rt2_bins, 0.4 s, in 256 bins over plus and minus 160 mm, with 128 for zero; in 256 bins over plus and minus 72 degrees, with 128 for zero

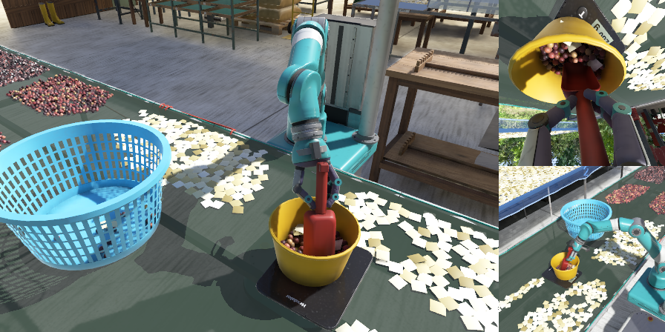R 536 302 154, 33 46 -83, -76 65 6, 11, tips 0 -13 121, 10 9 122, -10 16 122. Camera 1053 546 608, -65 -52 -55, -62 79 -2

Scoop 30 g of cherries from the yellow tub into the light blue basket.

0 130 127 132 115 146 121 255 128 133 125 128 125 126 128 125 126
